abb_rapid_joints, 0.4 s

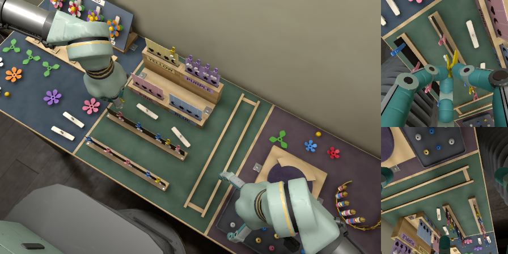R joints 79 59 -75 136 -125 106 94, 366 -218 199, 6 17 -98, -62 78 9, 135, tips 0 -76 146, 65 37 147, -65 38 146. L joints 107 40 -114 118 -109 86 50, 431 182 190, -1 0 -100, 100 1 -1, 3, tips 0 19 144, 5 0 145, -4 0 145. Torso joints 408. Base. Camera 224 -139 897, 32 16 -93, 51 -86 3
T_ROB_R: MoveAbsJ [78.6,59.4,-75.1,135.8,-125.3,105.9,93.7], vmax, fine, tool0;
T_ROB_R: g_MoveTo 134.9;
T_ROB_R: Set_thumb [0.0,-75.9,146.5];
T_ROB_R: Set_index [64.9,37.2,147.0];
T_ROB_R: Set_middle [-65.4,38.1,146.3];
T_ROB_L: MoveAbsJ [107.3,40.2,-114.1,118.3,-109.1,86.4,49.6], vmax, fine, tool0;
T_ROB_L: g_MoveTo 3.1;
T_ROB_L: Set_thumb [0.0,18.9,144.4];
T_ROB_L: Set_index [5.2,0.4,144.8];
T_ROB_L: Set_middle [-4.4,0.5,145.1];
Set_torso [408.2];
Set_base [0.0,0.0,0.0];

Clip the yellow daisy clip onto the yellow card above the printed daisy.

T_ROB_R: MoveAbsJ [78.6,59.4,-75.1,135.8,-125.3,105.9,93.8], vmax, fine, tool0;
T_ROB_R: g_MoveTo 135.4;
T_ROB_R: Set_thumb [0.0,-76.3,146.4];
T_ROB_R: Set_index [65.2,37.3,146.9];
T_ROB_R: Set_middle [-65.6,38.1,146.4];
T_ROB_L: MoveAbsJ [107.5,30.0,-113.5,90.1,-101.7,91.0,28.6], vmax, fine, tool0;
T_ROB_L: g_MoveTo 26.2;
T_ROB_L: Set_thumb [0.0,-2.9,132.4];
T_ROB_L: Set_index [-25.5,15.0,117.1];
T_ROB_L: Set_middle [26.7,15.3,116.4];
Set_base [0.2,0.0,0.0];
